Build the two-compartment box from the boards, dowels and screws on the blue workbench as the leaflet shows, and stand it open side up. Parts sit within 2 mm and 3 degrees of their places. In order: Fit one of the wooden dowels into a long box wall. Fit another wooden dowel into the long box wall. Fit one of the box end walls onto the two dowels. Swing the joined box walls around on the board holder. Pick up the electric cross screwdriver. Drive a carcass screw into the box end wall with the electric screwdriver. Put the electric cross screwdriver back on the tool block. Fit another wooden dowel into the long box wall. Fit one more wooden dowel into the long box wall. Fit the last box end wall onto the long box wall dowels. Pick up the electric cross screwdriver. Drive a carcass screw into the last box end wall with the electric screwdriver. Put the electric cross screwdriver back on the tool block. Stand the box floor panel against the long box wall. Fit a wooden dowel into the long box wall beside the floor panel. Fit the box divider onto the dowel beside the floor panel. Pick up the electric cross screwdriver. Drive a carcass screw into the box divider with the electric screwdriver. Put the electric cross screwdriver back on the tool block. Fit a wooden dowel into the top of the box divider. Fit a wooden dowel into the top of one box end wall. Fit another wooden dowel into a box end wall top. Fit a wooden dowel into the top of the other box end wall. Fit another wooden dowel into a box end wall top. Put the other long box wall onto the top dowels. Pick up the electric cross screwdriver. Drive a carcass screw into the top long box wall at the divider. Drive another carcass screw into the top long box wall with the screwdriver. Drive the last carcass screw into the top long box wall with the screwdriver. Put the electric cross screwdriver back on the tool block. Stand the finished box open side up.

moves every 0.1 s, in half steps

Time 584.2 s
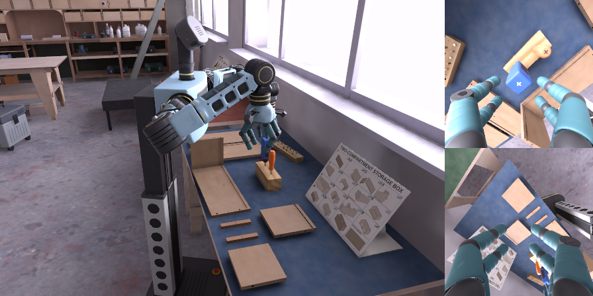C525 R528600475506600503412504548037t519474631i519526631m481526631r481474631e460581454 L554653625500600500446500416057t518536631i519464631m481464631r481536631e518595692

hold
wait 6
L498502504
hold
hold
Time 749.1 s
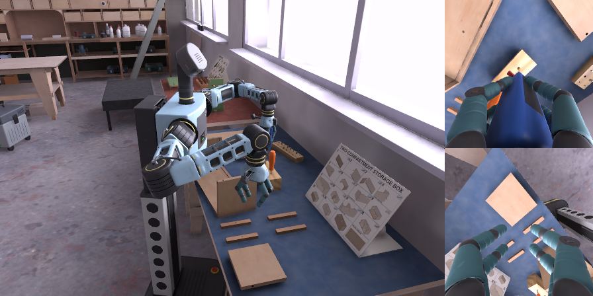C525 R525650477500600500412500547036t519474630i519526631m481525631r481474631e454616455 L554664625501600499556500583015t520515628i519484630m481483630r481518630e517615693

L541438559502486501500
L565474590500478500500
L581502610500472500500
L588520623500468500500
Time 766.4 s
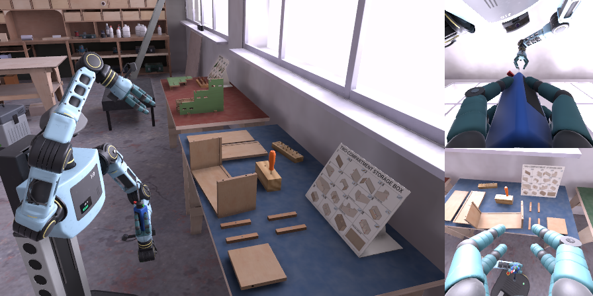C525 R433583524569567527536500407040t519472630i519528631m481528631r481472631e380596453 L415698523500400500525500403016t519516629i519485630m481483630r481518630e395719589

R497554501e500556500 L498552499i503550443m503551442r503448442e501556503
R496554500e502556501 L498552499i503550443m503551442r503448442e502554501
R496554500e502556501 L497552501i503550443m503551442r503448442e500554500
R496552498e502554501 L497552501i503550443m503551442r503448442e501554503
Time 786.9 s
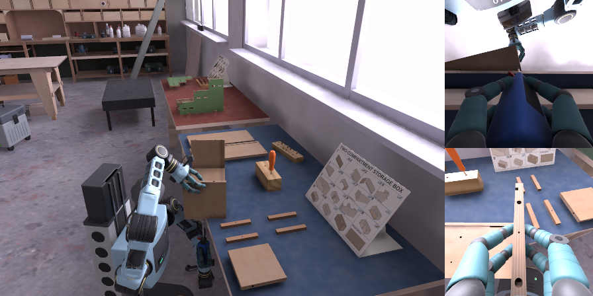C525 R475677539574567502502500400007t519489630i519512631m481512631r481489631e431674470 L476760540500400499524501403016t519516629i519485630m481483630r481518630e460797613

Li503550443m503551442r503449441
L498490499i503550443m503551442r503449441
L498478499i503550443m503551442r503449440
L498476499i503550443m503551442r503449440
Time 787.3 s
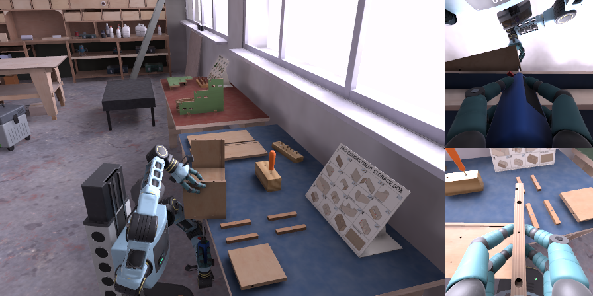C525 R475677539574567502502500400007t519489630i519512631m481512631r481489631e431674470 L476759540500400498524501403016t519516629i519485630m481483630r481518630e460796613

L497482501i503550443m503551442r503449440e509494505
Re493498496 Li503550443m503551442r503449440
Li503550443m503551442r503449440
Li503550443m503551442r503449441
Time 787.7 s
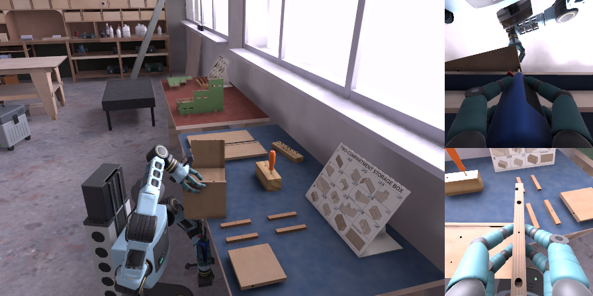C525 R475677539574567502502500400007t519489630i519512631m481512631r481489631e430674470 L476757540500400499524501403016t519516629i519485630m481483630r481518630e461796614

Li503550443m503551442r503449441
R496500500t499539471 Li503550443m503551442r503449441
R496506500 L498492499i503550443m503551442r503449441
R496510500 L498490499i503550443m503551442r503449441
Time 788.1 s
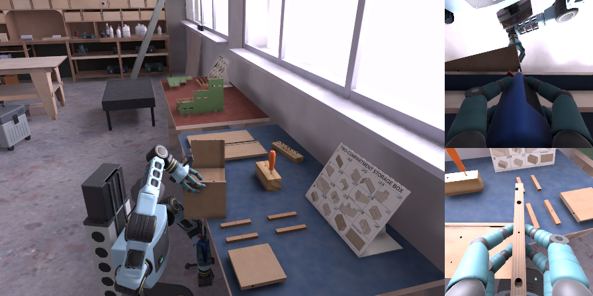C525 R475677539574567502502500400007t519489630i519512631m481512631r481488631e430674470 L476757540500400499524501403016t519516629i519485630m481483630r481518630e461796614

R496516500 L498488499i503550443m503551442r503449441
R497520501 L498486499i503550443m503551442r503449441
Rt500540465i500450440m500450440r500550440 L498482499i503550443m503551442r503449441
Lt500461471i500550446m500552446r500448447
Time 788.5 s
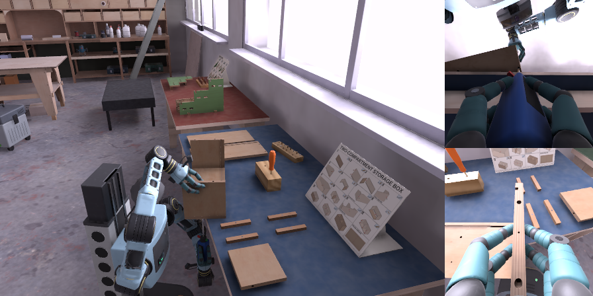C525 R475677539575566502502501400007t519489630i519512630m481512630r481488631e430674469 L476757540500400498524502403015t519516629i519485630m481483630r481518629e461796614

L498480499500500500500
hold
L498482499
hold
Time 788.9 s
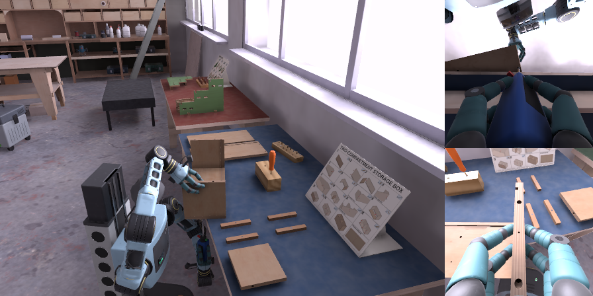C525 R475678539575566502502500400007t519489629i519512630m481512630r481489631e430674469 L476756540500400499524501403015t521515628i519484630m481483630r481518629e461796614

hold
hold
hold
L499482497
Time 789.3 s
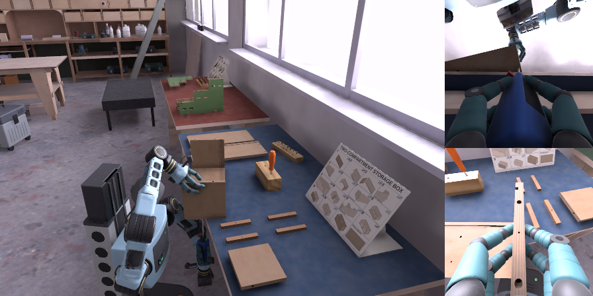C525 R474678539575566502502500400007t519489629i519512630m481512630r481489631e430674469 L476756540500400499523501403015t521515628i519484630m481483630r481518629e461796614

L499480497
hold
L500480500
L500480500
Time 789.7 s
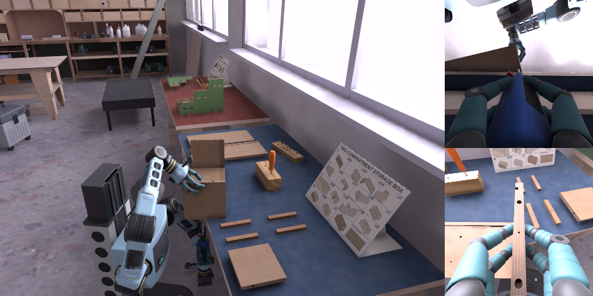C525 R475678539575566502502500400007t519489629i519512630m481512630r481489631e430674469 L476756540500400499523501403015t521515628i519484630m481483630r481518629e461796614

L498478499
L499480497
L499480497
L499480497
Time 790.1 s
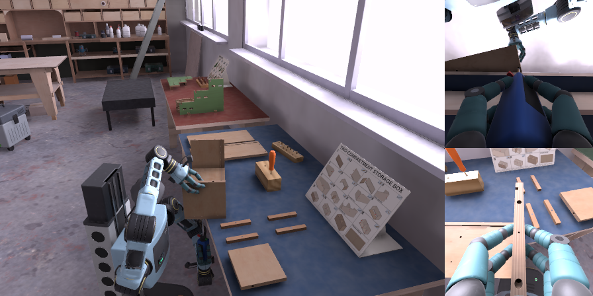C525 R475678539575566502502500400007t519489629i519512630m481512630r481489631e430674469 L476755540500400499523501403015t521515628i519484630m481483630r481518629e461795614

hold
L498480499
L498480499
L498480499
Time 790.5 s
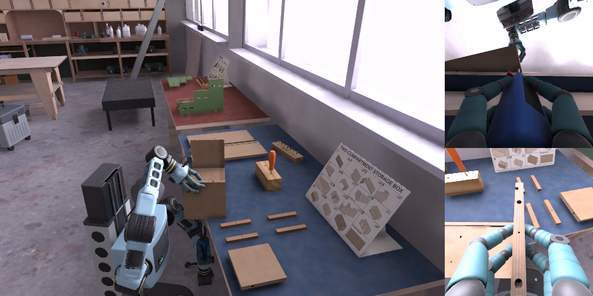C525 R475678539575566502502500400007t519489629i519512630m481512630r481489631e430674469 L476755540500400499523501403015t521515628i519484630m481483629r481518629e461795614

L499480497
L499480497
L499480497
L498480499
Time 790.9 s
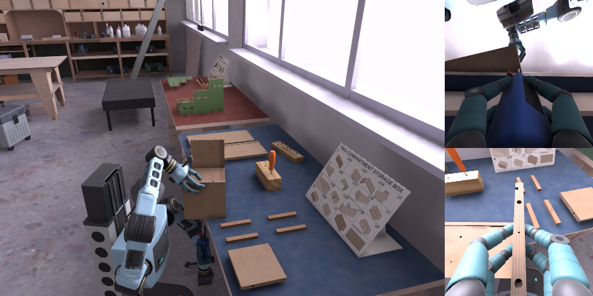C525 R475678539575566502502500400007t519489629i519512630m481512630r481489631e430674469 L476754540500400499523501403015t521515628i519484630m481484629r481518629e461795614

L498480499
L500480500
L501480498
L499480497
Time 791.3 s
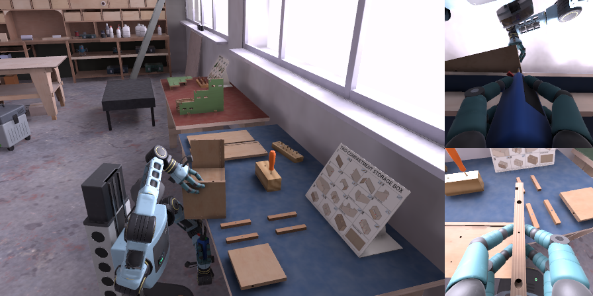C525 R475678539575566502502500400007t519489629i519512630m481512630r481489631e430674469 L476754540500400499523501403015t521515628i519484630m481484629r481518629e461795614

L499480497
hold
L498480499
L498480499
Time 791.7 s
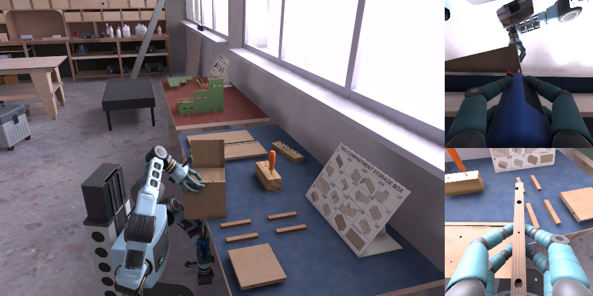C525 R475678539575566502502500400007t519489629i519512630m481512630r481489631e430674469 L476754540500400499523501403015t521515628i519484630m481484629r481518629e461795614

L498480499
L499480497
L499480497
L499480497
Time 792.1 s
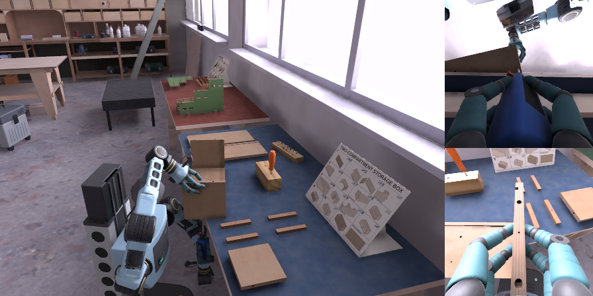C525 R475678539575566502502500400007t519489629i519512630m481512630r481489631e430674469 L476753540500400499523501403015t521515628i519484630m481484629r481518629e461795614

hold
L499480497
hold
L500478500
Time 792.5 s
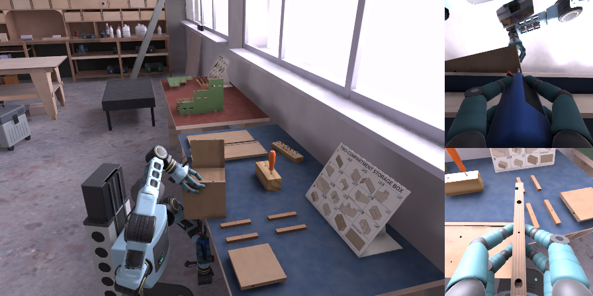C525 R475678539575566502502500400007t519489629i519512630m481512630r481489631e430674469 L476753540500400499523501403015t521515628i519484630m481484629r481518629e461795614

L500480500
hold
L499480497
L499480497
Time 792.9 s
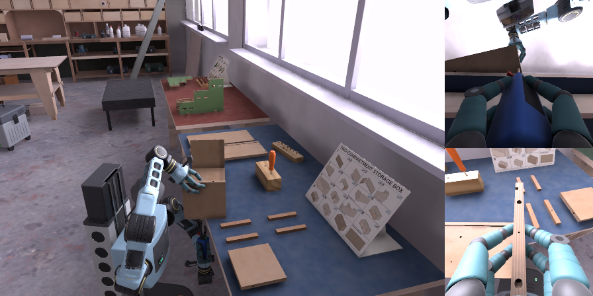C525 R475678539575566502502500400007t519489629i519512630m481512630r481489631e430674469 L476753540500400499523501403015t521515628i519484630m481484629r481518629e461795615

hold
L498478499
hold
hold
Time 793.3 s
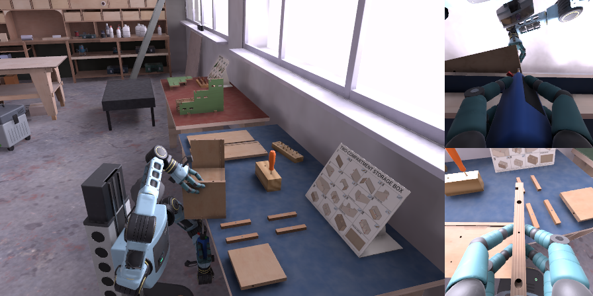C525 R475678539575566502502500400007t519489629i519512630m481512630r481489631e430674469 L476753540500400499523501403015t521515628i519484630m481484629r481518629e461795615

L499480497
hold
L499480497
hold
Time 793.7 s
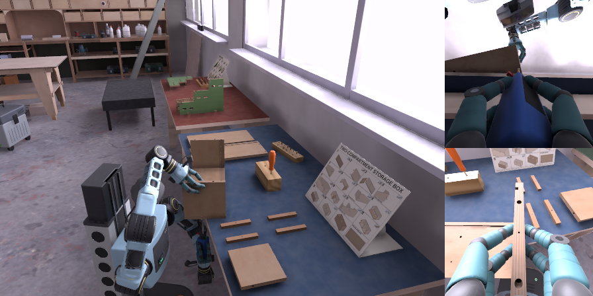C525 R475678539575566502502500400007t519489629i519512630m481512630r481489631e430674469 L476752540500400499523501403015t521515628i519484630m481484629r481518629e461795615

hold
L498480499
hold
L498478499
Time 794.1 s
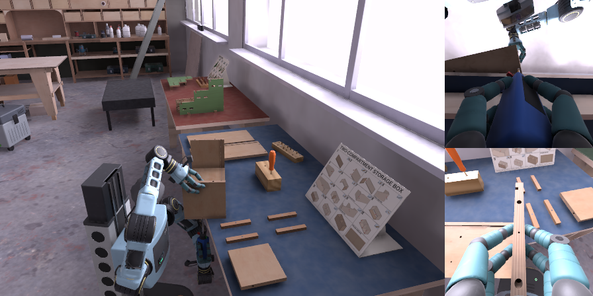C525 R475678539575566502502500400007t519489629i519512630m481512630r481489631e430674469 L476752540500400499522501403015t522514628i519484630m481484629r481518629e461795615

Lt496463473m500550448
hold
L501480498
hold
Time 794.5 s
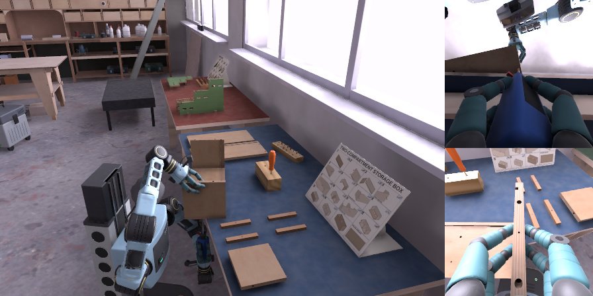C525 R475678539575566502502500400007t519489629i519512630m481512630r481489631e430674469 L476752540500400499522501402015t521515628i519484630m481484629r481518629e461795615

hold
hold
R499514502 L498486499500496500500
R499508502 L496494500500498500500
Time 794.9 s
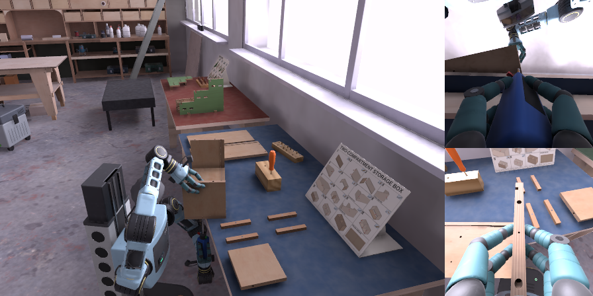C525 R475678539575566502502500400007t519489629i519512630m481512630r481489631e430674469 L476752540500400499522501402015t521515628i519484630m481484629r481518629e461795615

R499502502 L496502500502500501500
R499498502 L496512500
R499498502 L497534501502500501500
L497554501
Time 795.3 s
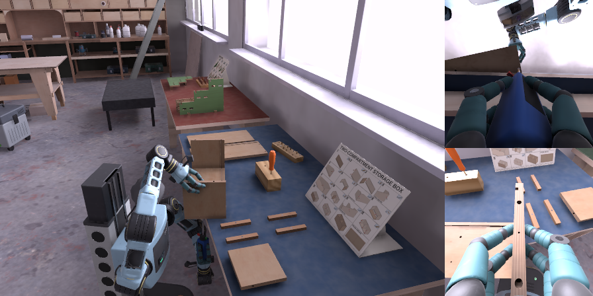C525 R475677539574567502502500400007t519489629i519512630m481512630r481489631e430674470 L476754540500400498521502402015t520515628i519484630m481484629r481518629e461795615

R497498501 L497568501
L497572501
R496498500 L498562499
L498548499
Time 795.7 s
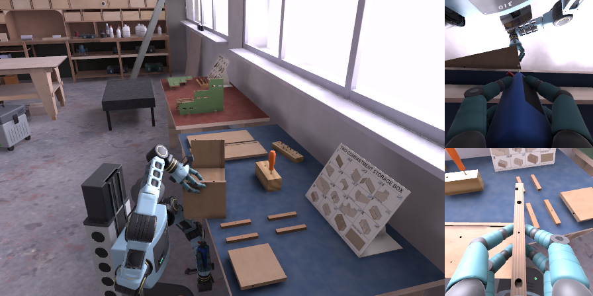C525 R475677539574567502502500400007t519489629i519512630m481512630r481488631e430674470 L476767540500400498522502402015t520515628i519484630m481484629r481518629e458798612

L498528499
hold
hold
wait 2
R508498502501496498500
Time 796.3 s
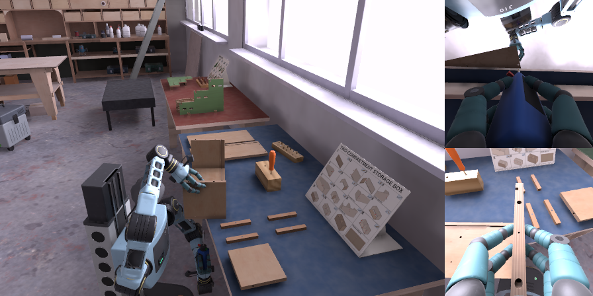C525 R475677539574567502502500400007t519489629i519512630m481512630r481488631e430674470 L476770540500400498522502402015t520515628i519484630m481484629r481518629e458798611

R520498502501492498500
R532498504501490498500
R537498504501488498500
R537498504501488498500
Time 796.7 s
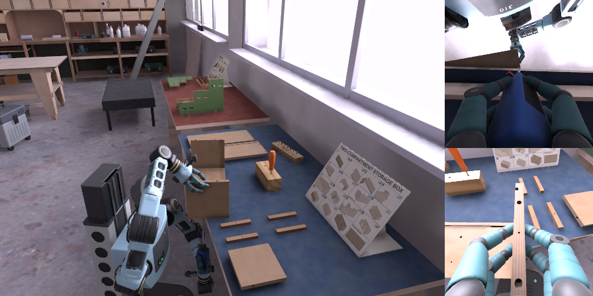C525 R479677540574567505506500400007t519489629i519512630m481512630r481489631e433675470 L476770540500400498522502402015t520515628i519484630m481484629r481518629e458798611

R537498504501488498500
R537498504501488498500
R537498504501488498500
R537498504501488498500
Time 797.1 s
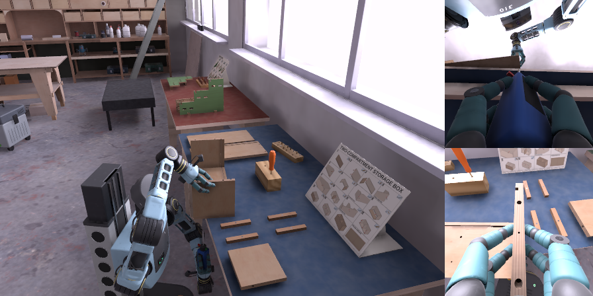C525 R485677540573567509513500401007t519489629i519512630m481512630r481489631e436676469 L475770540500400498522502402015t520515628i519484630m481484629r481518629e458798611

R536498506501490498500
R536498506501490498500
R536498506501490498500
R536498506501490498500
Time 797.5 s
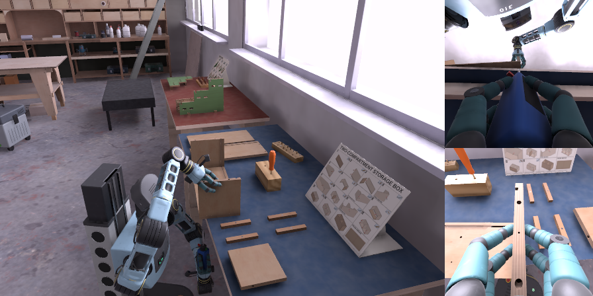C525 R492677541573567513518500402007t519489629i519512630m481512630r481489631e439677469 L476770540500400498522502402015t520515628i519484630m481484629r481518629e458798611

R535498507501490498500
R527498505501490498500
R519496503
hold
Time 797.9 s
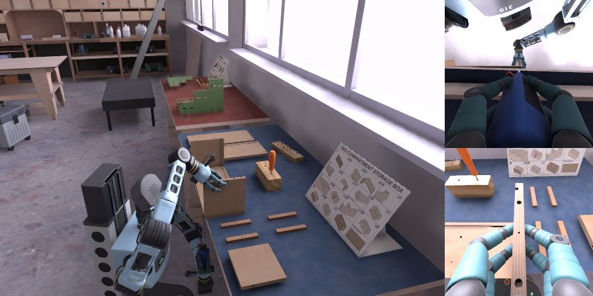C525 R496677542572567517523500403007t519489629i519512630m481512630r481489631e442679469 L476770540500400498522502402015t520515628i519484630m481484629r481518629e458798611

hold
hold
hold
R496496500501498498500
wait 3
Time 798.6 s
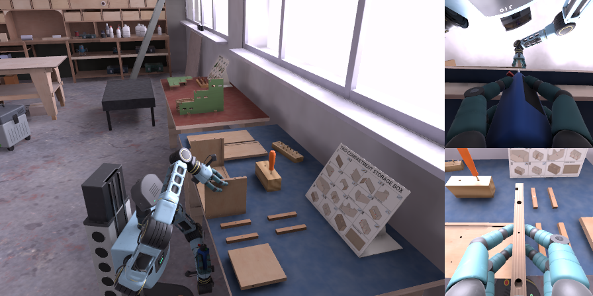C525 R498677542572567518524500403007t519489629i519512630m481512630r481489631e442679469 L476770540500400498522502402015t520515628i519484630m481484629r481518629e458798611

hold
hold
R496494500
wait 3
Rt500533477i500455459m500455459r500545459
Rt500513494i500481490m500481490r500520490
R496494500t500499500i500501500m500501500r500499500
Rt500497500i500503500m500503500r500497500
Rt500495500i500504500m500504500r500495500
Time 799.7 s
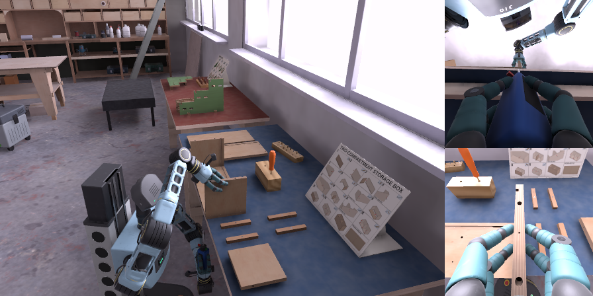C525 R497676542572567518524500403014t519486630i519516631m481516631r481486631e442679469 L476770540500400498522502402015t520515628i519484630m481484629r481518629e458798611

R497498501t500485501i500513500m500514500r500484500
Ri500513500m500514500r500486500
Rt500491501i500509500m500510500r500490500
Rm500503500r500497500
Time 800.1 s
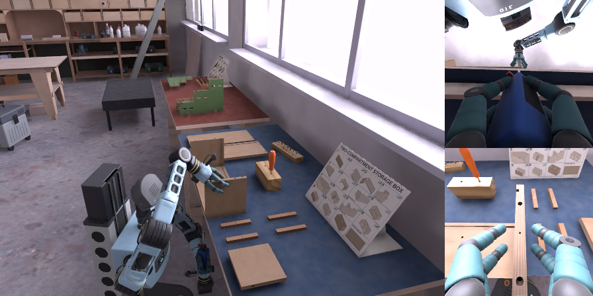C525 R497676543572567518524500403039t519472631i519528631m481528631r481472631e442679469 L476770540500400498522502402015t520515628i519484630m481484629r481518629e458798611

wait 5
R494496499
R474478493
R450456487
R432436483
